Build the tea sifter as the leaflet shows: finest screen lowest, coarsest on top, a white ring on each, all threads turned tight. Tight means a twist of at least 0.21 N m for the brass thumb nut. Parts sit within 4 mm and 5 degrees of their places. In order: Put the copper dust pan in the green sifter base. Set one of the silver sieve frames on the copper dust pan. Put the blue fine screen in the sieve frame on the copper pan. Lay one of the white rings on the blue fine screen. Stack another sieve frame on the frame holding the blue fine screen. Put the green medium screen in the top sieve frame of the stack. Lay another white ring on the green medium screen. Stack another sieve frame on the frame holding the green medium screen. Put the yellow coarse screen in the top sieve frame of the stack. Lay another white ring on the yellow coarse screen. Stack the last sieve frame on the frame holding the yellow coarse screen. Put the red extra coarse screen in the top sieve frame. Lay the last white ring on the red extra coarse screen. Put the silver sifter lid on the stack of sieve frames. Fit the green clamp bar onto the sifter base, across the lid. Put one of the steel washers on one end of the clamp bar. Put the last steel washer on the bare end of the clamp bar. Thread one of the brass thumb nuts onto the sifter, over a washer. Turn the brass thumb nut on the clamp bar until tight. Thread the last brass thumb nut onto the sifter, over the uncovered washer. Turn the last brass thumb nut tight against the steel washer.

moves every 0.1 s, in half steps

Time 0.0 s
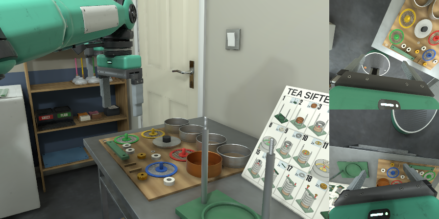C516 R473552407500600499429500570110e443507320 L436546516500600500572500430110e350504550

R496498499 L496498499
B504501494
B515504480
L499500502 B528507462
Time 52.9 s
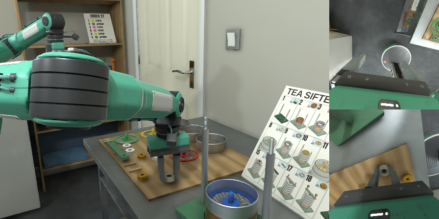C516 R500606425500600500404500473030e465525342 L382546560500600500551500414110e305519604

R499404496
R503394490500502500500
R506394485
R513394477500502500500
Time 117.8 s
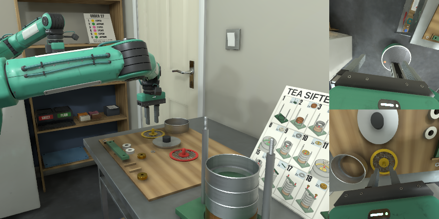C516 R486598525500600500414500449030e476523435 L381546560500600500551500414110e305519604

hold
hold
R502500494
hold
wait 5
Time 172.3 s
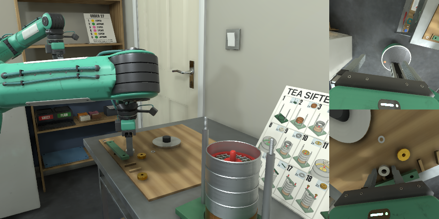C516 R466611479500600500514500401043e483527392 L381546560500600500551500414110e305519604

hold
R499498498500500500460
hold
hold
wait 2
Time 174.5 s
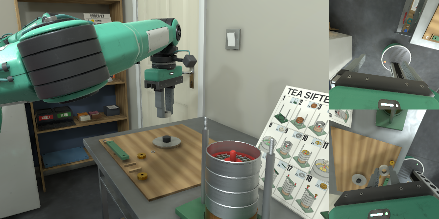C516 R500561428500600501438500422028e465515344 L382546560500600500551500414110e305519604

R554446418498538499500
R554448418500538500500
R555452414500538500500
R555458412498538499500
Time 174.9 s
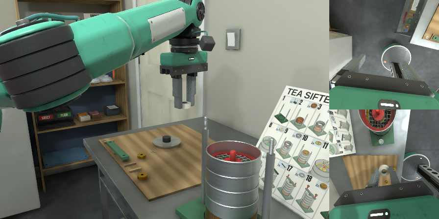C516 R512550410499600501418500442028e460516337 L382546560500600500551500414110e305519604

R558468411498538499500e484496483
R560478409501538498500
R561490408501540498500
R558502409498538499500
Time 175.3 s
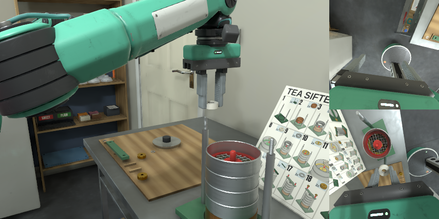C516 R525547390500600501405500468028e456517333 L381546560500600500551500414110e305519604

R553528420498534499500
R545554434498528499500
R527568460498516499500
R509566484
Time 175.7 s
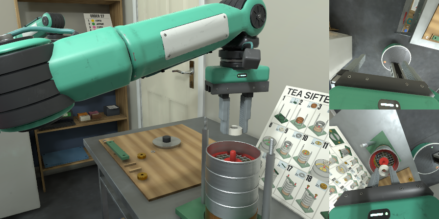C516 R533558378499600500401499484028e456520331 L382546560500600500551500414110e305519604

R501552498501500498500
R498534501
R498516501
hold
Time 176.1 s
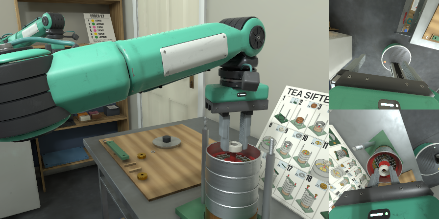C516 R533565378500600500401500484028e455523330 L382546560500600500551500414110e305519604

hold
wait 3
R495496503
hold
hold
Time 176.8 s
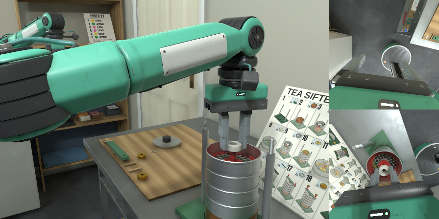C516 R533565379500600500401500484028e455523330 L382546560500600500551500414110e305519604

hold
R498498501
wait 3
R498500499
R498504499
R499508498
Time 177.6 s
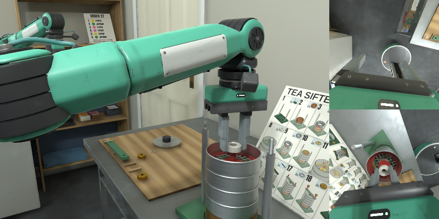C516 R533566379500600500401500484028e455523330 L382546560500600500551500414110e305519604

R499510498
R498510499
R498508499
R496508499
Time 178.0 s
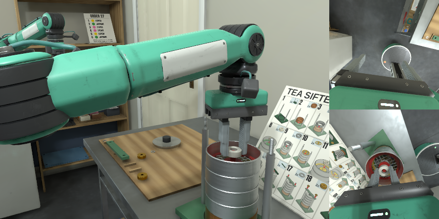C516 R533568379500600500401500484028e455524330 L382546560500600500551500414110e305519604

R496510499
R498510501
R498508499
R498508499
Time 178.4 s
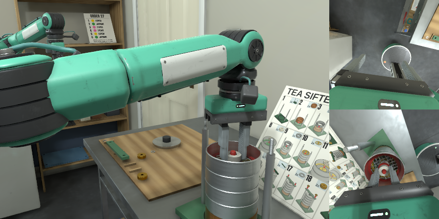C516 R533571378500600500401500484028e455525329 L382546560500600500551500414110e305519604

R498510499e501494502
hold
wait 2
R498500501
R498502501
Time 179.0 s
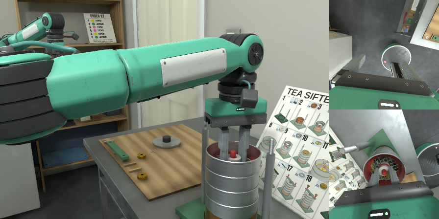C516 R533572379500600500401500484028e454524329 L382546560500600500551500414110e305519604

hold
hold
R498498499
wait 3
R498498499500500500512
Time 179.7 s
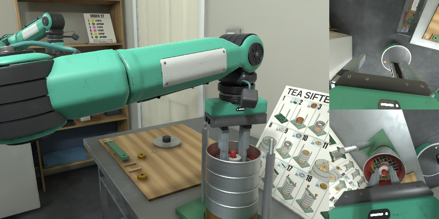C516 R533572379500600500401500484028e454524329 L382546560500600500551500414110e305519604

hold
hold
hold
R498490501
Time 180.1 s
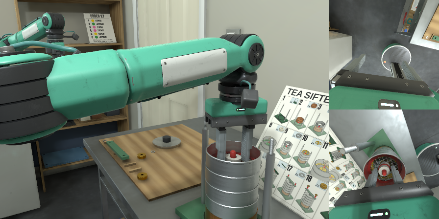C516 R533572378500600500401500484040e455524329 L382546560500600500551500414110e305519604

R496470501
R496442501
R496414501
R492400512
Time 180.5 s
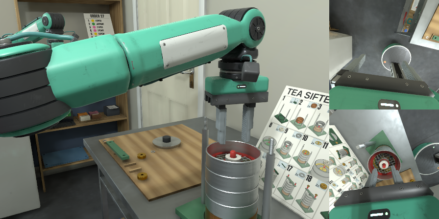C516 R533559379500600500401500484040e455522330 L382546560500600500551500414110e305519604

R487406538500498500500
R479428565500496500503e518464530
R471460591498494499500
R467486605500494500500
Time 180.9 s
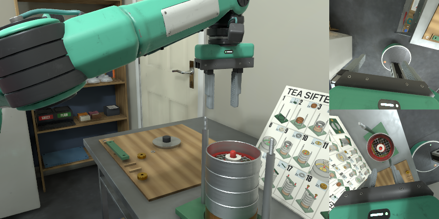C516 R529546394500600500402500481043e459515336 L382546560500600500551500414110e305519604

R467502609500494500500
R468512607500494500500
R467520605e526482545
R467530605502494501500
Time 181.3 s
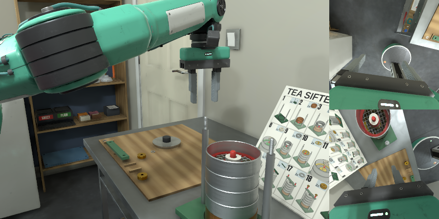C516 R522550417500600499403500477043e464512345 L382546560500600500551500414110e305519604

R468540599502494501500
R471548598502494501500
R471550596500494500500
R471550596500494500500
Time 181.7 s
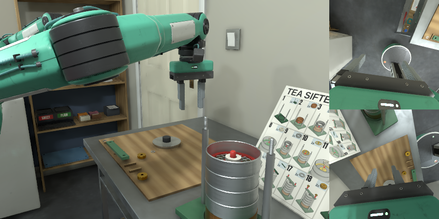C516 R517560438500600499404500473043e470511356 L382546560500600500551500414110e305519604

R470550595500494500500e528498567
R470548595502494499500e527498571
R470548595502494499500e526504574
R472550594502494501500e525508578
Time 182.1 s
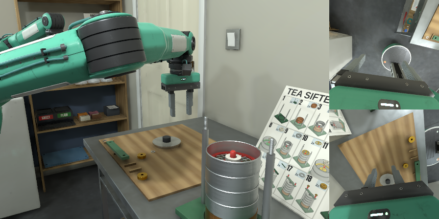C516 R511571459500600500405500468043e476511370 L381546560500600500551500414110e305519604

R472550594500494500500e523512584
R471550596500494500500
R470550595502494501500
R470548593502494501500
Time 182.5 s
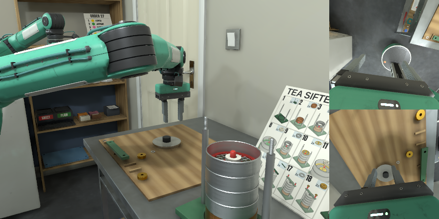C516 R505583480499600500407499464043e481514388 L381546560500600500551500414110e305519604

R471548591501494498500
R475548582501496498500
R481550563502496501500
R486548542
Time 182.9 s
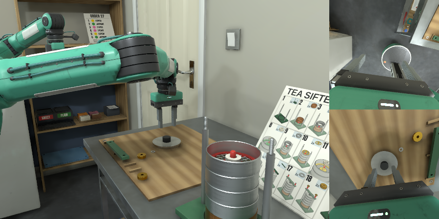C516 R500594496499600500408499461043e482520405 L381546560500600500551500414110e305519604

R492538519
R498526506501500498500
R500512500
R499502498
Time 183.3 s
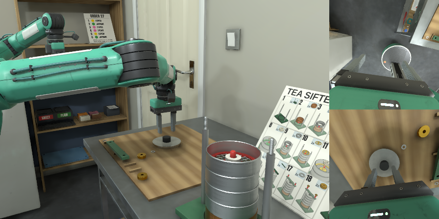C516 R500599498500600500408500461043e482523409 L381546560500600500551500414110e305519604

hold
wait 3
R501498496
R502498494
hold
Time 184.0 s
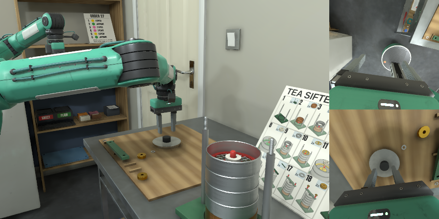C516 R500599497500600500408500461043e482523408 L381546560500600500551500414110e305519604

hold
hold
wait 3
R499514498
R498526499
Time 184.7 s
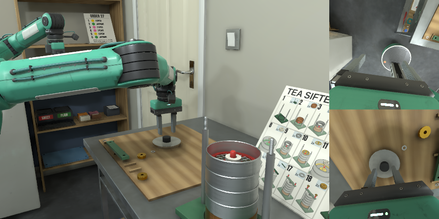C516 R500601497500600500408500461043e482523408 L381546560500600500551500414110e305519604

R496530499
R498526499
R499524498
R499520498e500506508
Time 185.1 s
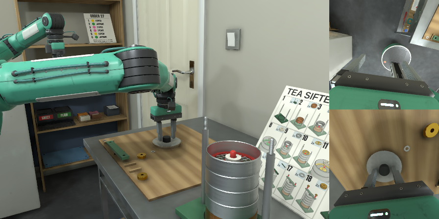C516 R500606497500600500408500461043e482527409 L381546560500600500551500414110e305519604

R499510498
hold
hold
R499498498500500500460
R499498498500500500460
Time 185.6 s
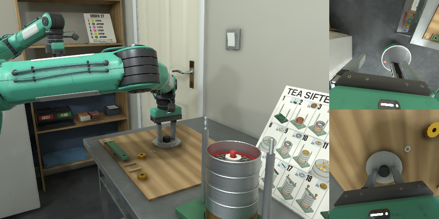C516 R500607497500600500408500461037e482526410 L381546560500600500551500414110e305519604

R499498498500500500462
hold
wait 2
R499476498
R499450496
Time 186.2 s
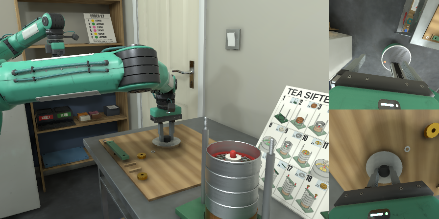C516 R500606497500600499408500461031e482526409 L381546560500600500551500414110e305519604

R502420488
R505404476
R513408450500504500500
R520422427500506500500
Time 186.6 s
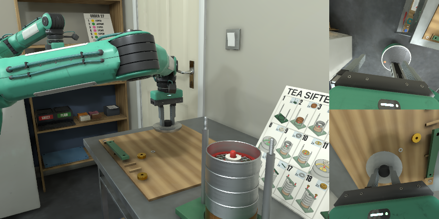C516 R501588492500600500408500462031e482517402 L381546560500600500551500414110e305519604

R524436411502506501500
R526442406500506500500
R527444404
R526444406500504500500e484480426
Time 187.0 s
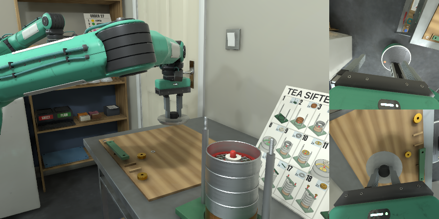C516 R507575473500600500406500465031e480513384 L381546560500600500551500414110e305519604

R524444407500506500500
R524444405500506500500
R526444406500506500500
R526444406498506501500
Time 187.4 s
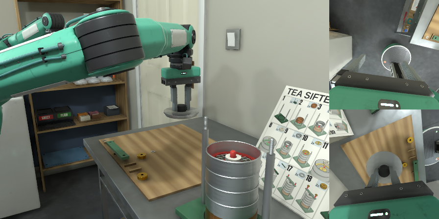C516 R512564453500600501405501470031e475510367 L381546560500600500551500414110e305519604

R524444405498506501500
R524444405500506500500
R524444405500506500500e474494448
R524444405500506500500e474494453
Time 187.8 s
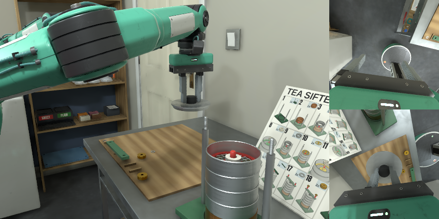C516 R518553433500600500404500474031e469509354 L382546560500600500551500414110e305519604

R527452404498506499500e476500455
R528462400498506499500e477506458
R526472397500506500500e475510457
R527482395500506500500e477514460
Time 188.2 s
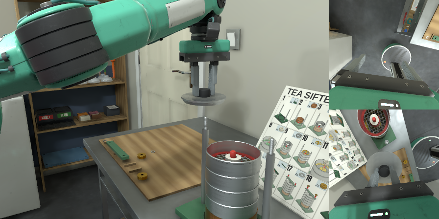C516 R524545412500600500402500478031e463511344 L382546560500600500551500414110e305519604

R528490393498506499500e478516462
R529498396498506499500e477520464
R528504398501506498500e482518470
R525514403500506500500e479516471
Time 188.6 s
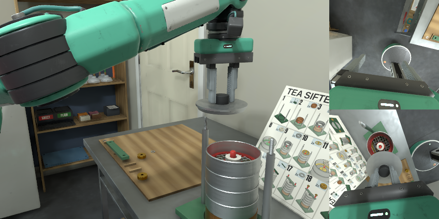C516 R530544390500600500402500482031e458515336 L382546560500600500551500414110e305519604

R518530426e484522476
R511544455e492522485
R506544481
R500530494
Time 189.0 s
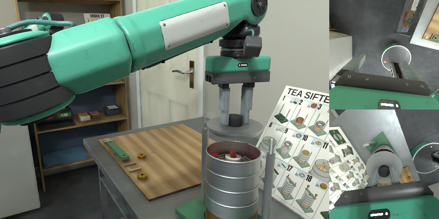C516 R533553378499600500401499484031e456519332 L382546560500600500551500414110e305519604

R496514499
hold
R498496501
hold
hold
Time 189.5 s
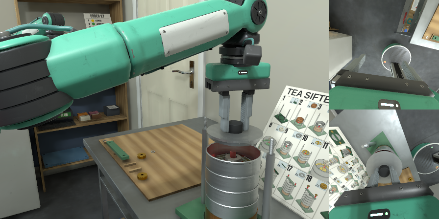C516 R533555378499600500401500484031e455520331 L382546560500600500551500414110e305519604

hold
R495496503
R494496505
hold
hold
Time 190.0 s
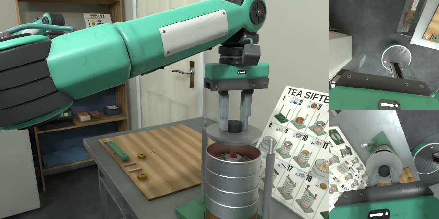C516 R533555379499600500401500484031e455520331 L382546560500600500551500414110e305519604

hold
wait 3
R498510499
R498524499
R498530499
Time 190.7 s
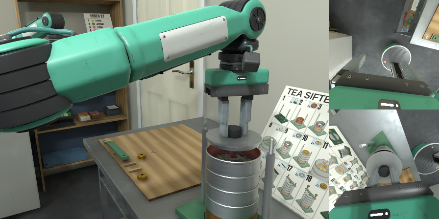C516 R533559379499600500401499484031e455521331 L382546560500600500551500414110e305519604

R498526499
R498520499
R498514501
R498512501
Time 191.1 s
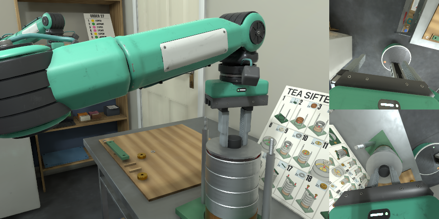C516 R533563379499600500401499484031e455522330 L382546560500600500551500414110e305519604

R498512501
hold
hold
hold
R498502499501500498512
